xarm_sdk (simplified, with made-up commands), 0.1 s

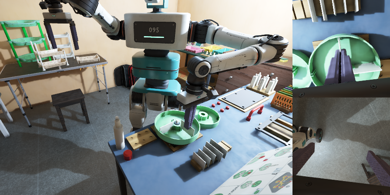R 183 -487 341, 0 0 -100, 0 -100 0, 128. L 407 199 91, 0 0 -100, 69 -72 0, 2. Base. Camera 927 127 517, -85 -18 -50, -21 98 0
right.set_servo_cartesian([182.8, -487.1, 341.3, 179.9, 0.0, 0.1])
right.set_gripper_position(850)
left.set_servo_cartesian([407.4, 198.5, 91.2, -179.9, 0.2, 43.9])
left.set_gripper_position(11)
base.move(0.0, 0.0, 0.0)

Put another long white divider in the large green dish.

right.set_servo_cartesian([182.7, -487.1, 341.3, 179.9, 0.0, 0.1])
left.set_servo_cartesian([407.3, 198.5, 77.2, -180.0, 0.2, 43.9])
left.set_gripper_position(0)
